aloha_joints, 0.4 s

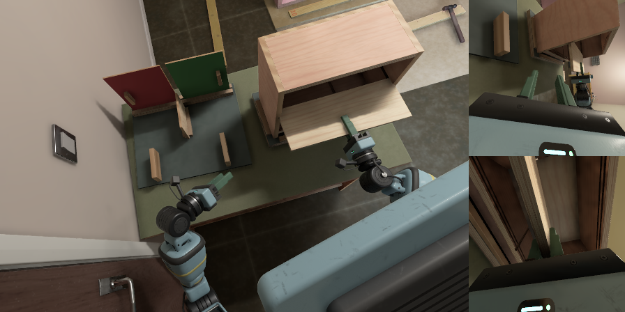R joints 52 43 -54 118 -34 -56 -10, 583 -202 203, 100 5 0, 0 0 100, 12. L joints 37 24 7 115 74 -82 20, 512 221 210, 49 -76 -42, -29 -60 75, 36. Torso joints 454. Base. Camera 280 173 1024, 34 0 -94, -27 -96 -9
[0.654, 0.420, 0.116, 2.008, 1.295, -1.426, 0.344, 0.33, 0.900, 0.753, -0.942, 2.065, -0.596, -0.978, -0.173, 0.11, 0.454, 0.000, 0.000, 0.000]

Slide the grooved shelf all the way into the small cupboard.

[0.653, 0.420, 0.117, 2.009, 1.296, -1.426, 0.343, 0.33, 0.984, 0.677, -0.929, 1.885, -0.567, -0.876, -0.175, 0.00, 0.454, 0.000, 0.000, 0.000]
